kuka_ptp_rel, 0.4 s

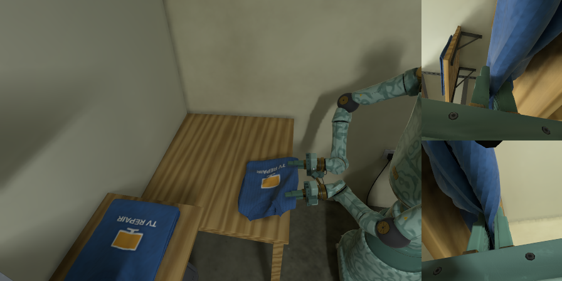R joints 63 19 -123 85 2 -101 71, 530 -114 87, 99 -1 -15, 15 0 99, 8. L joints 37 12 -83 74 -22 -94 44, 535 79 90, 97 20 -13, -13 0 -99, 8. Torso joints 409. Base. Camera 571 818 1042, 27 -72 -64, -96 -25 -12

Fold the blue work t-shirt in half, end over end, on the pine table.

R: PTP_REL {A1 0.60, A2 0.59, A3 0.41, A4 1.44, A5 0.35, A6 -0.33, A7 -0.70}
R: GRIP(6.7)
L: PTP_REL {A1 0.26, A2 0.47, A3 0.43, A4 1.40, A5 0.51, A6 -0.27, A7 -1.00}
L: GRIP(5.8)
